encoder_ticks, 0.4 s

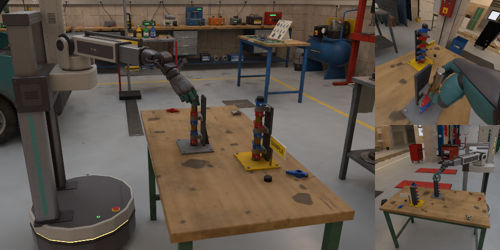R joints 48 87 106 0 -44 37, 560 -521 212, 40 9 -91, 23 -97 0, 33, tips 15 23 122, 24 72 123, 6 72 123, -9 30 76, -18 31 68. Torso joints 677. Base. Camera 200 -1929 637, 22 91 -34, 97 -23 0
2593,3040,106,2043,1550,2474,33,15,23,122,24,72,123,6,72,123,-9,30,76,-18,31,68,677,0,0,2048

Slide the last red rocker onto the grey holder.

2629,3070,79,2069,1519,2436,33,15,23,122,24,71,123,6,72,123,-9,31,78,-18,32,71,677,0,0,2048
